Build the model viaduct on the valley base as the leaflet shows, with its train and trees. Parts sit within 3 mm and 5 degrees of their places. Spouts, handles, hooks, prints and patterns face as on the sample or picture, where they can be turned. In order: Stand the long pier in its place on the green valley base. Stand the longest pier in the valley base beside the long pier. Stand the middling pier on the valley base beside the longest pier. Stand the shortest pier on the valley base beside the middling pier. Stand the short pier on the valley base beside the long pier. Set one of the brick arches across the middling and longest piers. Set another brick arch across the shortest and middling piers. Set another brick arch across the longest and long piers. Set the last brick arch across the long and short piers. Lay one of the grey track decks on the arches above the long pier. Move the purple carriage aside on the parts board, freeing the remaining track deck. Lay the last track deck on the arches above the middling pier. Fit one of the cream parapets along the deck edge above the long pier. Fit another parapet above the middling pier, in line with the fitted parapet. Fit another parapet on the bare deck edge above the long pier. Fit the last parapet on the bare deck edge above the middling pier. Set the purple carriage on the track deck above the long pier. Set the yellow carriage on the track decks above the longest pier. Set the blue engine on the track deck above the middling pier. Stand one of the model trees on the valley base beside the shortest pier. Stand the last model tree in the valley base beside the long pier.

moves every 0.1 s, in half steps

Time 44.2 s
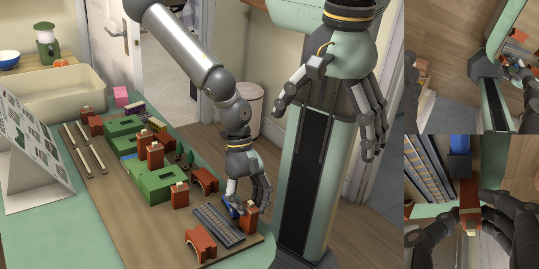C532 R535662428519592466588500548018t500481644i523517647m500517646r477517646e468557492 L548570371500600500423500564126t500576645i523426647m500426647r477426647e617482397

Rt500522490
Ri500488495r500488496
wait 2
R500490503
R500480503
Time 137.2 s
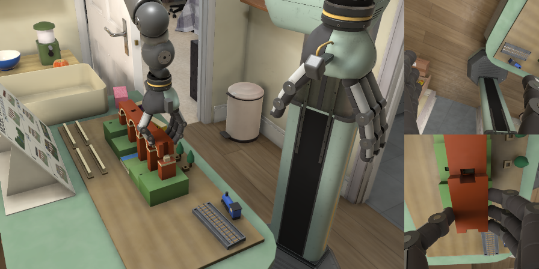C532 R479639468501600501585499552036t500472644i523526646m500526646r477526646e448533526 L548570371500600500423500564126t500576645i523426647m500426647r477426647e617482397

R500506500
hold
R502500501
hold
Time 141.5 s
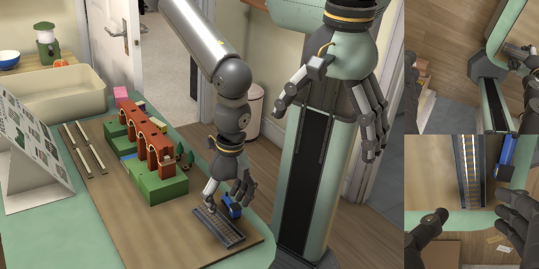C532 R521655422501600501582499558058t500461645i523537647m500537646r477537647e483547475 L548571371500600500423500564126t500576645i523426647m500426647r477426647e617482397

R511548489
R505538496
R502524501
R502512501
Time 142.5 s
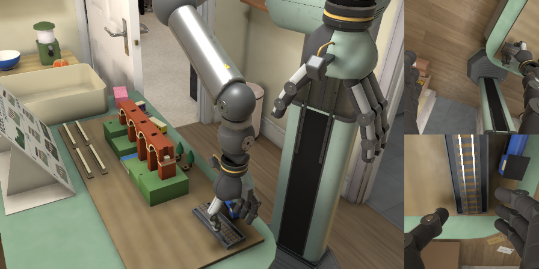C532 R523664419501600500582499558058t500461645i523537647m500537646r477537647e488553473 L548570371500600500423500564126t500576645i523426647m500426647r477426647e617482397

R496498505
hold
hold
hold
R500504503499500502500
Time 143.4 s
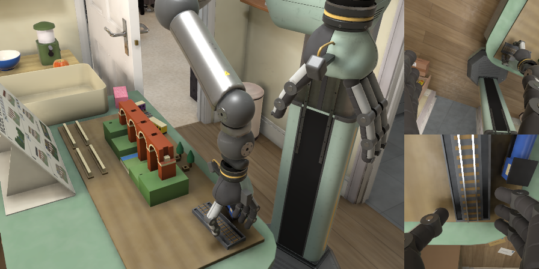C532 R523669420500600500582500558058t500461645i523537647m500537646r477537647e490556473 L548570371500600500423500564126t500576645i523426647m500426647r477426647e617482397

R500530503
R500522503
R500514503
hold
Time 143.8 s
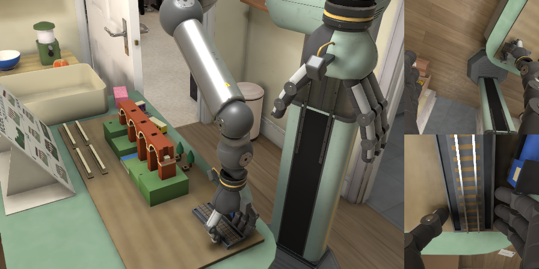C532 R523674420500600500582500558058t500461645i523537647m500537646r477537647e492559473 L548570371500600500423500564126t500576645i523426647m500426647r477426647e617482397

hold
hold
R498498503t500502500i500498500m500498500r500498500
Rt500505500i500495500m500495500r500495500
hold
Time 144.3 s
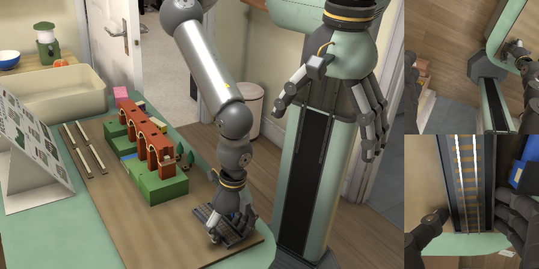C532 R523675420500600499582500558055t500463645i523536647m500536646r477536647e492559473 L548570371500600500423500564126t500576645i523426647m500426647r477426647e617482397

R500498503t500505500i500495500m500495500r500495500
Rt500501500i500499500m500499500r500499500
Rt500509498i500496499m500496499r500496499
Rt500518496i500492498m500492498r500492498
Rt500523494i500489498m500489498r500489498
Ri500489498
Rt500523494i500488498m500488498r500488498
Rt500522494
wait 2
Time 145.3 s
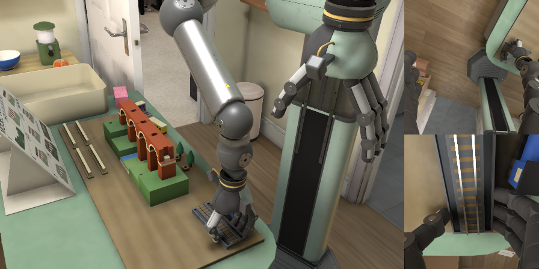C532 R523675420500600499582500558050t500465644i523533646m500533646r477533646e492560473 L548570371500600500423500564126t500576645i523426647m500426647r477426647e617482397

R500492503
R500482503
R498466503
R496452505
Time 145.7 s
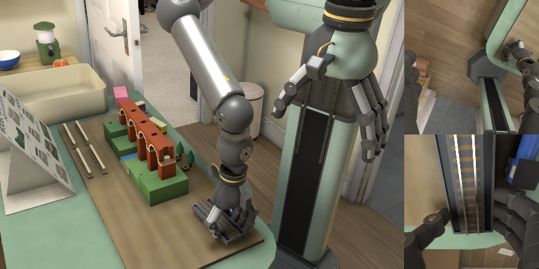C532 R523670420500600499582500558050t500465644i523533647m500533646r477533646e490557474 L548570371500600500423500564126t500576645i523426647m500426647r477426647e617482397

R496436509502500501500
R492422514
R483412522e459444514
R473406532500502500500e449438524
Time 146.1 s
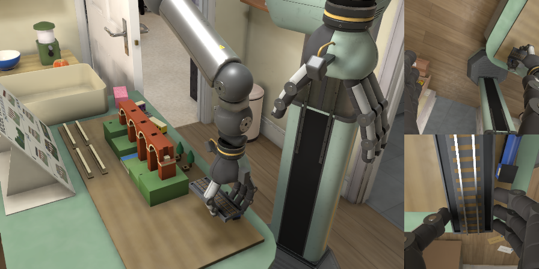C532 R520653423499600500582501558050t500465644i523533647m500533646r477533646e483547476 L548570371500600500423500564126t500576645i523426647m500426647r477426647e617482397

R464410543e443440535
R454420553501502498500e439448547
R447432560501504498500e439458554
R439446569e439462564
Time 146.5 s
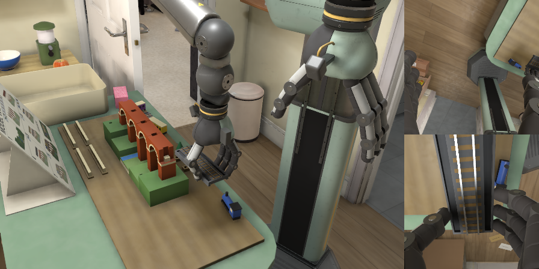C532 R509637435500600500583500556050t500465644i523533647m500533646r477533646e469535486 L548571371500600500423500564126t500576645i523426647m500426647r477426647e617482397

R436464577501502498500
R432480579500504500500
R431496581502504501500
R430498578502504501500
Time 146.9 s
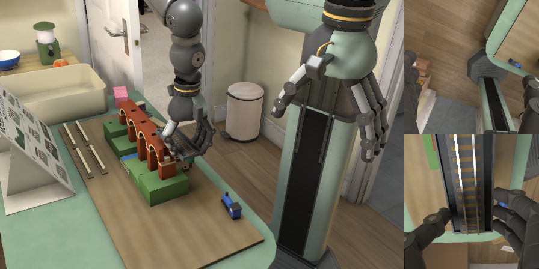C532 R494633451500600500584500554050t500465644i523533647m500533646r477533646e456531504 L548570371500600500423500564126t500576645i523426647m500426647r477426647e617482397

R436500574
R442502569501502498500
R449502560501504498500e478494569
R458502548e483494555
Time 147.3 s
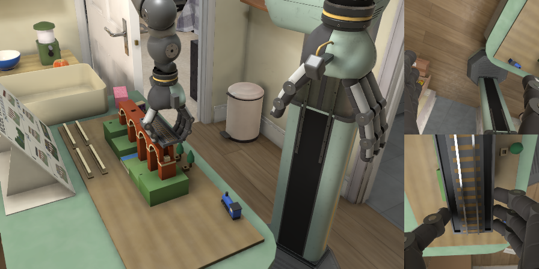C532 R482634465501600500586499551050t500465644i523533647m500533646r477533646e449531522 L548570371500600500423500564126t500576645i523426647m500426647r477426647e617482397

R470506535e492502537
R480510523e494502521
R490512513e496508505
R499510504e499508494
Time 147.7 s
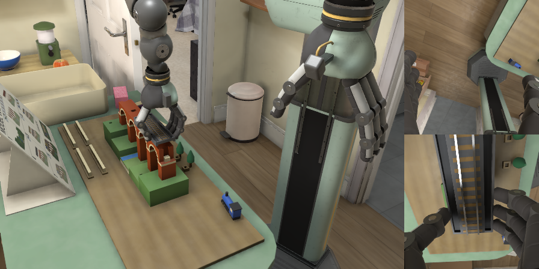C532 R478636469501600500586499551050t500465644i523533647m500533646r477533646e448531528 L548570371500600500423500564126t500576645i523426647m500426647r477426647e617482397

R502506501
hold
hold
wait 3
R504498501
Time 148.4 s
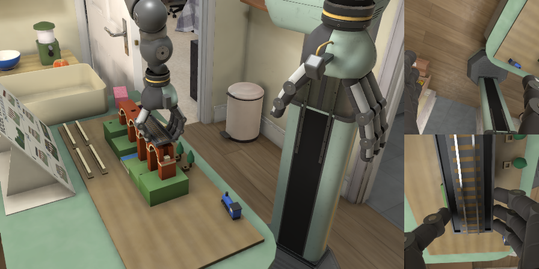C532 R478637469501600500586499551050t500465644i523533647m500533646r477533646e448532528 L548570371500600500423500564126t500576645i523426647m500426647r477426647e617482397

R506498499
hold
hold
hold
R502502501502500501500
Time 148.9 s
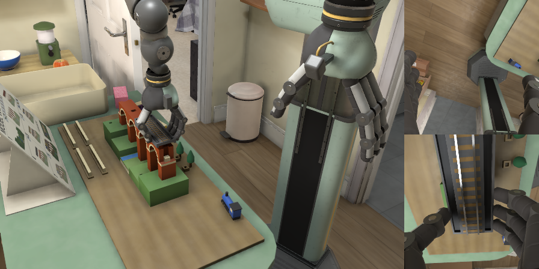C532 R479637469501600500586499551050t500465644i523533647m500533646r477533646e448532527 L548570371500600500423500564126t500576645i523426647m500426647r477426647e617482397

R502504501503500502500
R502504501
R502504501
R500506503
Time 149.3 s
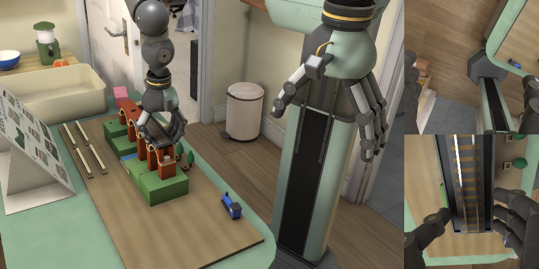C532 R479638469500600502586499551050t500465644i523533647m500533646r477533646e448532526 L548570371500600500423500564126t500576645i523426647m500426647r477426647e617482397

R500506503
R502506501
R502504501
hold
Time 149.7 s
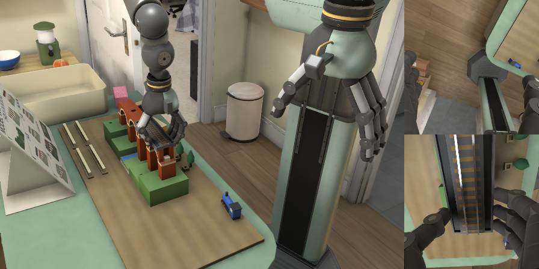C532 R479640469500600502586499551050t500465644i523533647m500533646r477533646e448533526 L548570371500600500423500564126t500576645i523426647m500426647r477426647e617482397

hold
R502500501t500517497i500491499m500491499r500491499
Rt500506500i500497500m500497500r500497500
Rt500499500i500501500m500501500r500501500
hold
Ri500501500m500501500r500501500
Rt500499500i500501500m500501500r500501500
Rt500497500i500503500m500503500r500503500
Rt500493500i500507500m500507500r500507500
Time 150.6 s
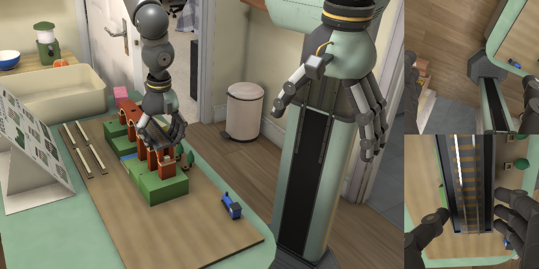C532 R479640469500600502586499551057t500462645i523536647m500536646r477536647e448533526 L548570371500600500423500564126t500576645i523426647m500426647r477426647e617482397

Rt500493500
Rt500496500
Rt500498500
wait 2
R502492501
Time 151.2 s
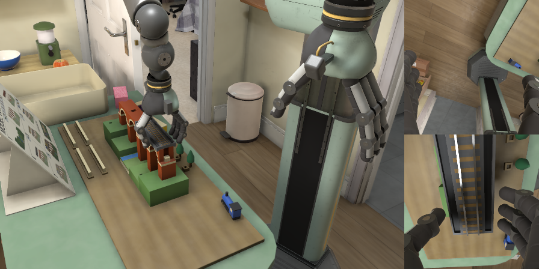C532 R479640469500600502586499551067t500457645i523542647m500542646r477541647e448533525 L548570371500600500423500564126t500576645i523426647m500426647r477426647e617482397

R502486501
R502480501
R500478503
R500480503
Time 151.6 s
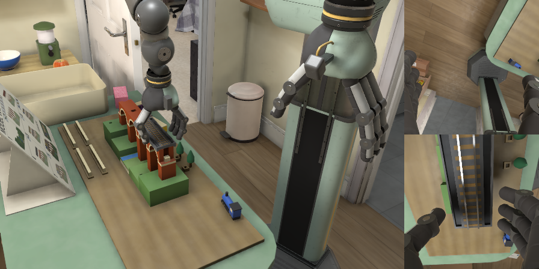C532 R478636469500600502586499551067t500457645i523542647m500542646r477541647e448531526 L548570371500600500423500564126t500576645i523426647m500426647r477426647e617482397

R503486502
hold
hold
hold
R500490503t500504500i500497500m500496500r500497500
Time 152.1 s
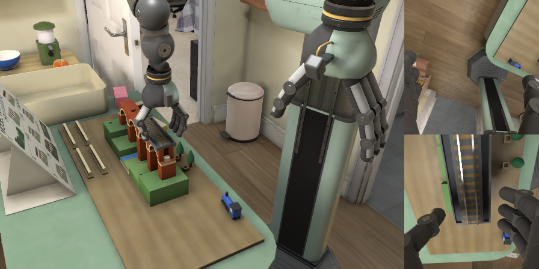C532 R479635469500600502586499551067t500457645i523542647m500542646r477541647e448531526 L548570371500600500423500564126t500576645i523426647m500426647r477426647e617482397

R498482509499502502500t500507500i500493500m500493500r500493500
R493482530499508502500t500510500i500490500m500490500r500490500
R484488553500516500500t500512500i500488500m500489500r500488500
R476490575500526497500t500504500i500497500m500497500r500497500
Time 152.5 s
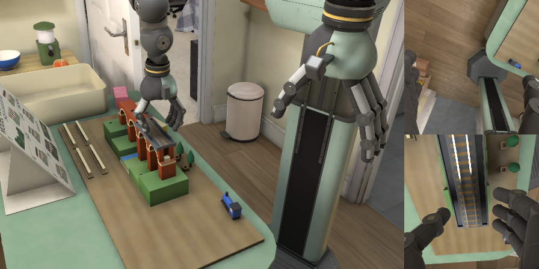C532 R477632475499600501589500546049t500465645i523533647m500533647r477532647e447529534 L548570371500600500423500564126t500576645i523426647m500426647r477426647e617482397

R473492588500532497500t500506499i500497499m500497499r500497499
R470494595501536498500t500501500i500498500m500499500r500498500e501496601
R470496595501538498500t500504500i500495500m500495500r500495500
R470498595500538500500t500504500i500495500
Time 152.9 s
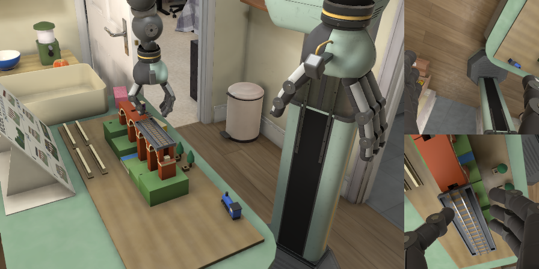C532 R470630494502600501598498521042t500469645i523529647m500529646r477529646e447529557 L548570372500600500423500564126t500576645i523426647m500426647r477426647e617482397

R470500595500536500500t500502500i500499500m500499500r500499500
R469502597501538498500t500510498i500495499m500496499r500495499
R470504595501536498500t500501500i500499500m500499500r500499500
R471508597501536498500t500503500i500498500m500498500r500498500
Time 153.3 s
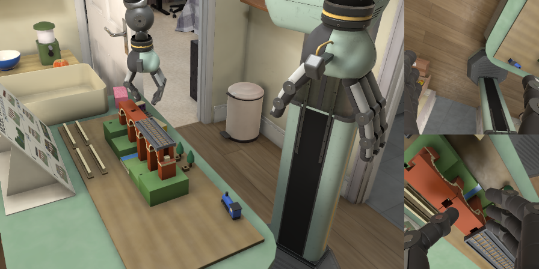C532 R463631515503600501600497493032t500475644i523525646m500526646r477525646e454532582 L548570371500600500423500564126t500576645i523426647m500426647r477426647e617482397

R470510595500538500500t500498501i500501500r500501500
R471514594500538500500
R470518595500538500500r500501500e562514577
R470522595500536500500e562514570
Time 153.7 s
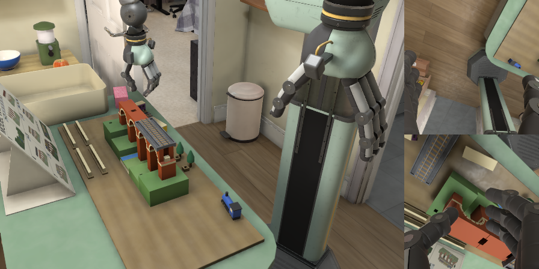C532 R456634535504600499594496465033t500474645i523526646m500525646r477525646e468535602 L548570372500600500423500564126t500576645i523426647m500426647r477426647e617482397

R471526594500536500500t500499500m500501500e559516558
R471534594500536500500
R472540592500536500500
R475548589500534500500
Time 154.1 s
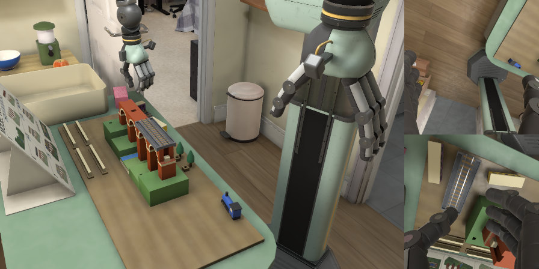C532 R449642556504600498581496441035t500473645i523526646m500526646r477526646e480537614 L548570372500600500423500564126t500576645i523426647m500426647r477426647e617482397

R475554582500532500500
R479560570500526500500
R484560553499520502500
R490552533499510502500
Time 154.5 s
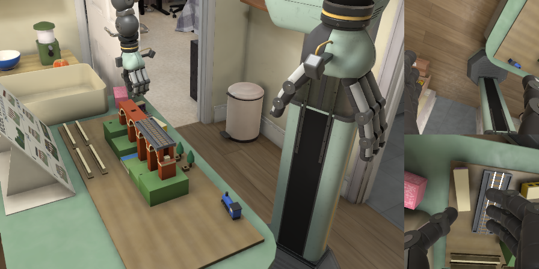C532 R444655571504600497567495426035t500473645i523526646m500526646r477526646e482537615 L548570372500600500423500564126t500576645i523426647m500426647r477426647e617482397

R497544518e469488478
R500530507e468486476
R503518502
R501506498499502502500
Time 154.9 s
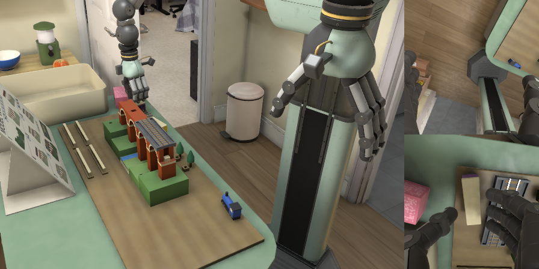C532 R443663574504600497566495425035t500473645i523526646m500526646r477526646e477535612 L547570371500600500423500564126t500576645i523426647m500426647r477426647e617482397

hold
hold
hold
hold
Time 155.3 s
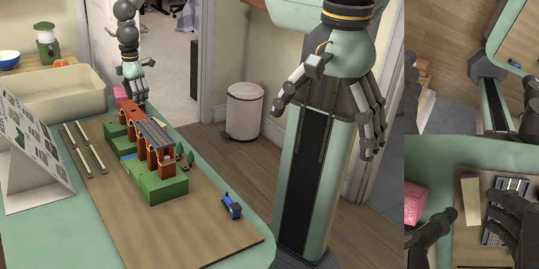C532 R443663574503600496566495425035t500473645i523526646m500526646r477526646e477535612 L548570372500600500423500564126t500576645i523426647m500426647r477426647e617482397

hold
hold
R504498498
hold
R503498500
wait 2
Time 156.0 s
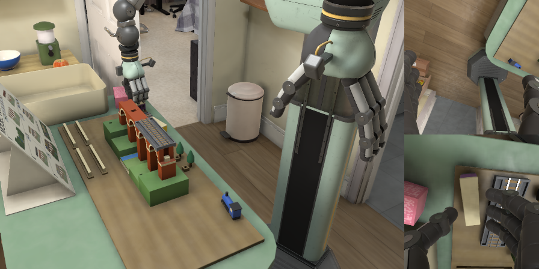C532 R443663573504600496566495425035t500473645i523526646m500526646r477526646e477535611 L548570372500600500423500564126t500576645i523426647m500426647r477426647e617482397

R502504501
R502512501e483494487
R502522501e471492475
R503528500
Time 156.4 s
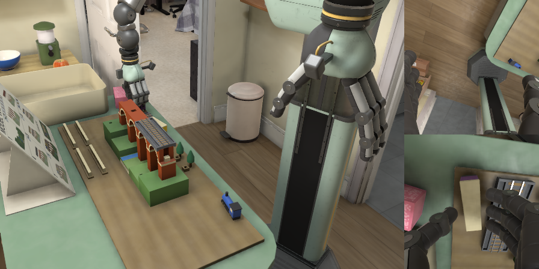C532 R443667573504600496566495425035t500473645i523526646m500526646r477526646e474534609 L548570372500600500423500564126t500576645i523426647m500426647r477426647e617483397

R501522498
R503514500
hold
R503500502
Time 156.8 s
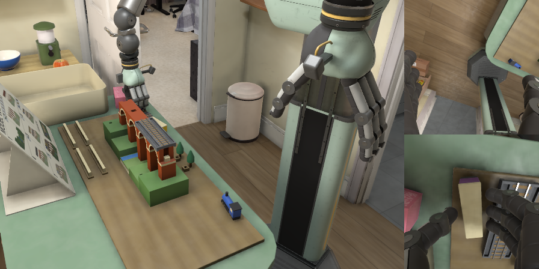C532 R443670573504600496566495425035t500473645i523526646m500526646r477526646e471535606 L548570371500600500423500564126t500576645i523426647m500426647r477426647e617483397

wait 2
Rt500501500i500499500m500499500r500499500
Rt500505500i500496500m500496500r500496500
hold
Rt500505500i500496500m500496500r500496500
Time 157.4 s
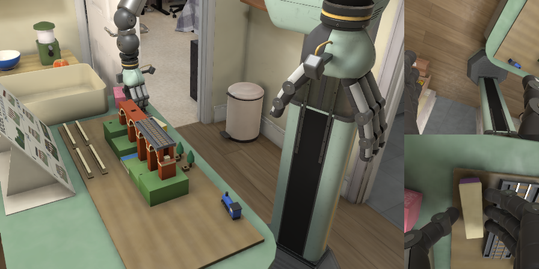C532 R443670573504600496566495425029t500476645i523523646m500523646r477523646e471535606 L548570371500600500423500564126t500576645i523426647m500426647r477426647e617483397

Rt500505500i500496500m500496500r500496500
Rt500504500i500496500m500496500r500496500
Rt500504500i500496500m500496500r500496500
Rt500504500i500496500m500496500r500496500
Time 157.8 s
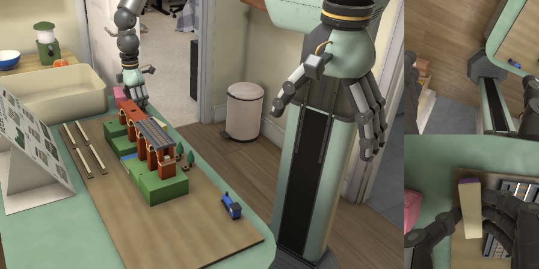C532 R443670573504600496566495425021t500480645i523519646m500519646r477519646e471535606 L548570372500600500423500564126t500576645i523426647m500426647r477426647e617483397

Rt500499500i500501500m500496500r500501500
Rt500507497i500497499m500498499r500497499
Rt500515494i500493498m500494498r500493498
Rt500522490i500489496m500491496r500490496
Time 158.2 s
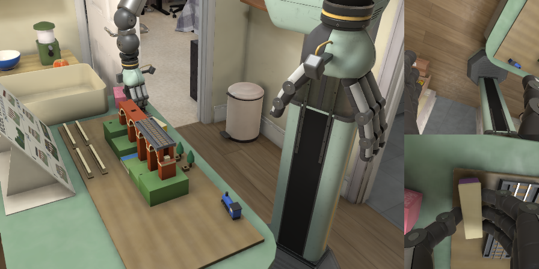C532 R443670573504600496566495425018t500482644i523518646m500518646r477518646e471535606 L548570372500600500423500564126t500576645i523426647m500426647r477426647e617483397

Rt500520491m500490496
Rm500489496r500489496
Rt500519492
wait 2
R503490500
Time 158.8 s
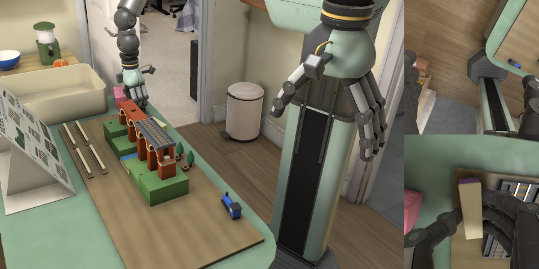C532 R443670573504600496566495425017t500483644i523518646m500518646r477518646e471535606 L548570371500600500423500564126t500576645i523426647m500426647r477426647e617483397

R501482498e500490503
R495472494502494501500e497488500
R490466487500488500500
R486468479500482500500
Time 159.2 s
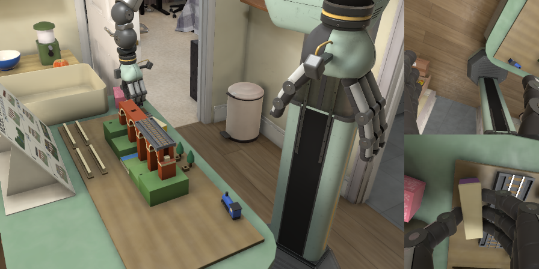C532 R441664571504600497570495429017t500483644i523518646m500518646r477518646e472533607 L548570371500600500423500564126t500576645i523426647m500426647r477426647e617482397

R484476478500474500500
R483484477500468500500
R480488477501464498500
R478488476501462498500
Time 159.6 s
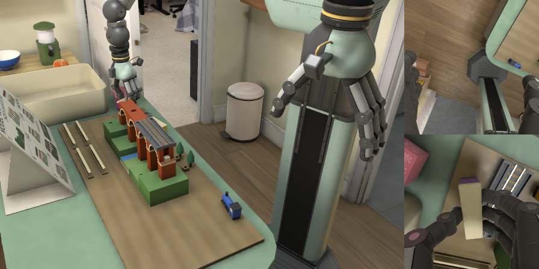C532 R437661566505600498586495448017t500483644i523518646m500518646r477518646e470533604 L548570372500600500423500564126t500576645i523426647m500426647r477426647e617482397

R481492475500462500500
R481494475500464500500
R481496475500464500500
R479496474500464500500
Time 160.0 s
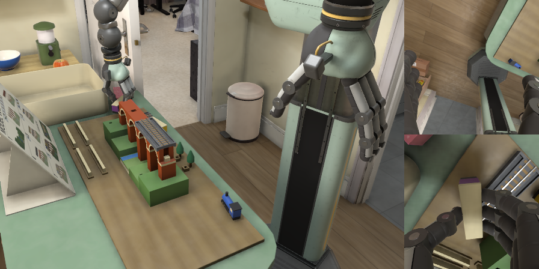C532 R432661561506600499596494474017t500483644i523518646m500518646r477518646e466535600 L548570371500600500423500564126t500576645i523426647m500426647r477426647e617482397

R481498475500462500500
R478498476500462500500
R481498475500464500500
R481498475502464501500
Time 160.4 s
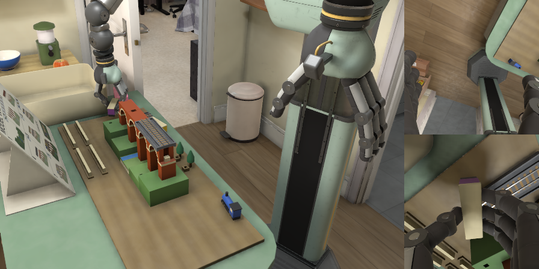C532 R427661555506600501600494502017t500483644i523518646m500518646r477518646e462537594 L548570371500600500423500564126t500576645i523426647m500426647r477426647e617482397

R481498475502462501500
R479500474500462500500
R481504475500464500500
R483506477500466500500
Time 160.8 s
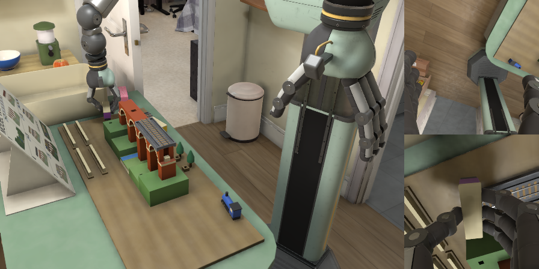C532 R422662550506600503595493529017t500483644i523518646m500518646r477518646e458539588 L548570371500600500423500564126t500576645i523426647m500426647r477426647e617482397

R484508478500468500500e479506461
R486508482502474501500
R486510482502478501500
R489518484500484500500
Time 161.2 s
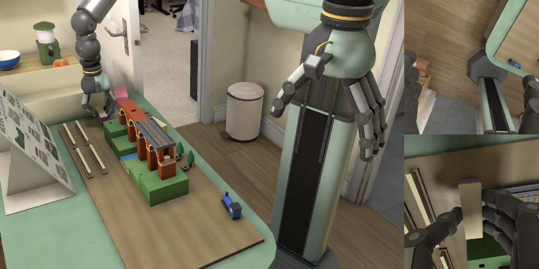C532 R418665546506600505588493547017t500483644i523518646m500518646r477518646e455540581 L548570371500600500423500564126t500576645i523426647m500426647r477426647e617482397

R491522486500488500500
R493518492
R498512496
hold
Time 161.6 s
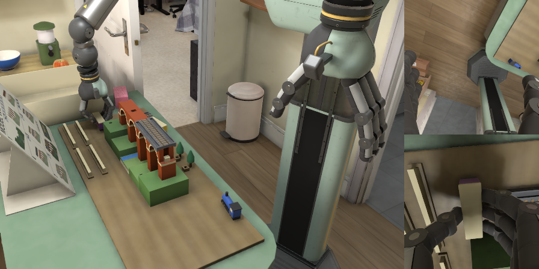C532 R417669544506600505586493550017t500483644i523518646m500518646r477518646e453543576 L548570371500600500423500564126t500576645i523426647m500426647r477426647e617482397

hold
hold
hold
R503502500498500499500
